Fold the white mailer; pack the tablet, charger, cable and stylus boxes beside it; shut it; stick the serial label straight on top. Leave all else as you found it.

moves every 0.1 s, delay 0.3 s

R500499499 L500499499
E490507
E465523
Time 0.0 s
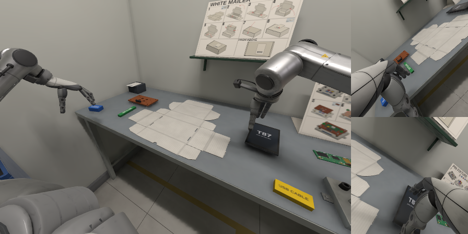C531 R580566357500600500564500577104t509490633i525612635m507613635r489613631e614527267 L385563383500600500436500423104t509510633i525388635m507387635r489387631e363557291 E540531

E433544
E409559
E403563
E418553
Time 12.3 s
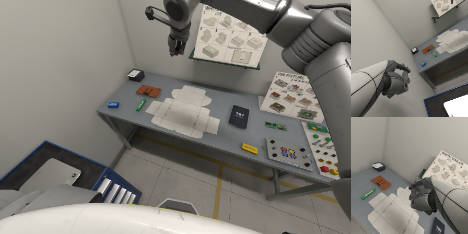C551 R496563382479598496519508598000t527586602i531618631m505543574r490541564e581525323 L323555309500600500483500401000t527414601i531382631m506457570r489459564e350549218 E510550

R458493485475516550500e507546500
R465484489469519553500m500500497e509546497
R475476494462522557500e508550495
R489471503456524559500e508557491
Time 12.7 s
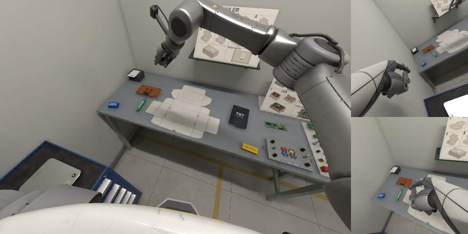C551 R474566376428568486520540589000t527586602i531618631m506543573r490541564e583539324 L323555309500600500483500401000t527414601i531382631m506457570r489459564e350549218 E510550

R507470515451523560500e507557488
R525475526446523562500m500500498e506558484
R542487535443522563500e506559480
R556503540443521564500m500500498e503559477
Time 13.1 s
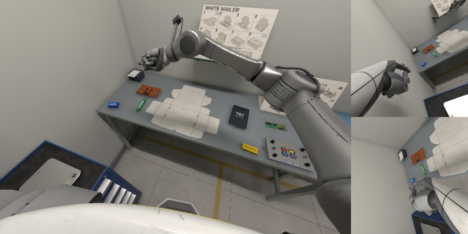C551 R461554375401487501489586549000t527586602i531618631m506544572r490541564e587559322 L323555309500600500483500401000t527414601i531382631m506457570r489459564e350549218 E510550

R568522543443521564500e501560473
R575540539446521564500e498558470
R578557532449522565500e497554468
R576571522453523563500e496550467
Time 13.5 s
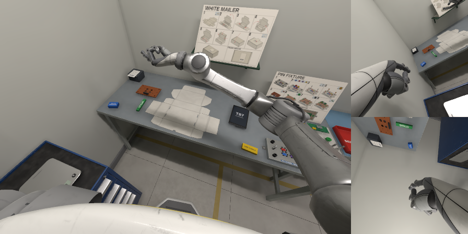C551 R480546393453441566419559495000t527586602i531618631m505544571r490541564e592581314 L323555309500600500483500401000t527414601i531382631m506457570r489459564e350549218 E510550

R572582511458525560500e495545467
R565586499463526555500e495539467
R557585489467527550500e494533469
R549582481471528544500e494528471
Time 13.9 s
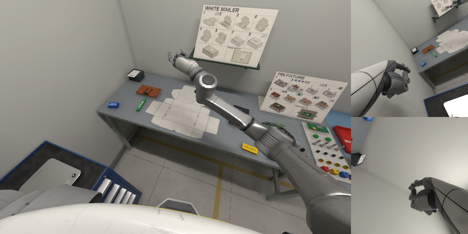C551 R515572410515499599407467514000t527586602i531618631m505544571r490541564e593603301 L323555309500600500483500401000t527414601i531382631m506457570r489459564e350549218 E510550

R540575475476527537500e495524475
R532565472480525531500e495520478
R526556473482522525500e495516481
R519543476486518518500e495511486
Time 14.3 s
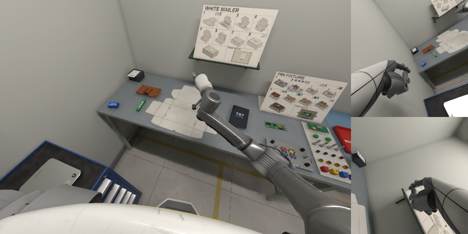C551 R541612406525564573466435568000t527586602i531618631m505544571r490541564e592618287 L323555309500600500483500401000t527414601i531382631m506457570r489459564e350549218 E510550

R513531480490514513500e496508490
R508518486494510508500e497504495
R504508493497505503500e497501499
hold
